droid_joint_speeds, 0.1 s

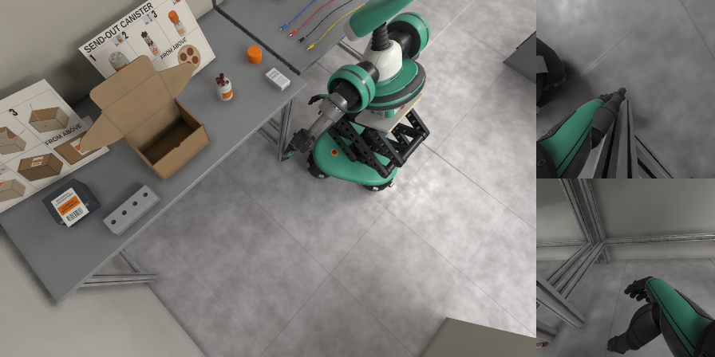R joints 3 8 -21 81 64 -9 -15, 385 -26 257, 6 66 -75, 99 -16 -6, 85, tips 15 -3 124, 21 96 126, 4 97 126, -12 97 122, -28 97 106. L joints 37 48 -83 72 160 26 103, 371 331 183, 86 2 -52, 52 -3 85, 28, tips 55 -104 74, 27 -141 101, 4 -152 103, -17 -145 97, -40 -123 86. Torso joints 20. Base. Camera -98 976 1846, 21 -25 -94, -72 -69 2

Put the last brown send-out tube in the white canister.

[0.00, 0.00, 0.00, 0.00, 0.00, 0.00, 0.00, 0.11, 0.000, 0.000, 0.000, 0.000, 0.000, 0.000, 0.000, 0.000, 0.000, 0.000, 0.000, 0.000, 0.000, 0.000, 0.000, 0.00, 0.00, 0.00, 0.00, 0.00, 0.00, 0.00, 0.72, 0.000, 0.000, 0.000, 0.000, 0.000, 0.000, -0.002, 0.012, 0.018, 0.000, 0.000, 0.000, 0.000, 0.000, 0.000, 0.000, 0.000, 0.000, 0.00]
